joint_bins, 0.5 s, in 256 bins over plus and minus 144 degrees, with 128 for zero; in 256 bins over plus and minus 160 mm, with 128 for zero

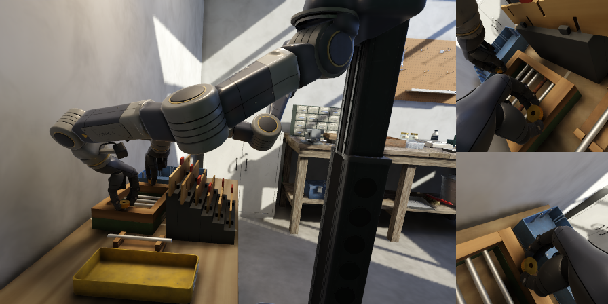R joints -63 51 61 58 -78 -79 76, 537 -24 80, -1 0 -100, 53 -84 0, 22, tips 15 28 124, 24 65 125, 6 66 125, -10 40 64, -21 39 58. L joints 32 63 -79 46 100 -84 -99, 533 176 80, 0 0 -100, 30 95 0, 22, tips 15 -28 124, 24 -65 126, 7 -66 125, -10 -40 64, -22 -39 58. Torso joints 655. Base. Camera 209 765 369, 9 -97 -21, -99 -10 7

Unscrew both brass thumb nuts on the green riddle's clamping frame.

123 116 131 148 163 143 70 18 128 131 128 128 126 128 128 126 128 128 128 124 128 129 125 146 119 123 155 104 152 182 18 129 125 127 128 131 128 128 130 128 128 128 125 128 128 126 129 128 128 128
